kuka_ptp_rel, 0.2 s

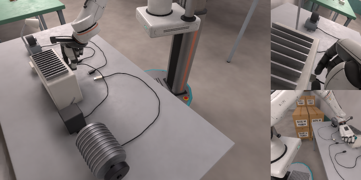R joints -41 47 82 -67 77 124, 652 304 916, 25 4 -97, 26 -96 2, 6, tips 21 47 153, 25 86 157, 9 64 89, -14 61 79, -31 59 72. Torso joints 591. Base. Camera 542 1059 1457, -20 -67 -71, -96 29 0

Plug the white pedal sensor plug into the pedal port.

PTP_REL {A1 -2.78, A2 -5.24, A3 8.48, A4 -0.19, A5 -3.23, A6 3.52}
GRIP(11.1)
SET_thumb({thumb_x 1.7, thumb_y -0.6, thumb_z 0.9})
SET_index({index_x -0.5, index_y 1.8, index_z -0.4})
SET_middle({middle_x 0.0, middle_y -1.6, middle_z 8.3})
SET_ring({ring_x 0.1, ring_y -1.8, ring_z 4.5})
SET_little({little_x -0.4, little_y -0.1, little_z 3.6})
